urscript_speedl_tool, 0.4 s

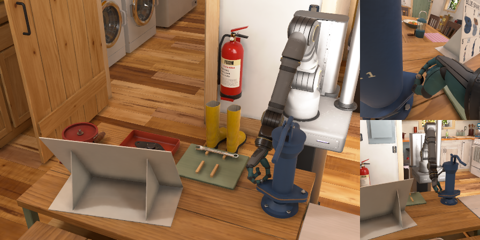R 248 960 1138, 25 84 -48, -92 5 -39, 6, tips 14 26 90, 15 51 92, 6 38 53. Base. Camera 1035, -1 53 85, 100 2 0

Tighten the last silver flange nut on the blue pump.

speedl(in_tool([-0.005, 0.001, -0.001, 0.54, -0.35, -1.42]), a=5)
rq_move(218)
set_thumb([0.000, -0.009, 0.000])
set_index([-0.002, 0.015, 0.000])
set_middle([0.000, -0.003, 0.015])
set_base([0.000, 0.000, 0.000])
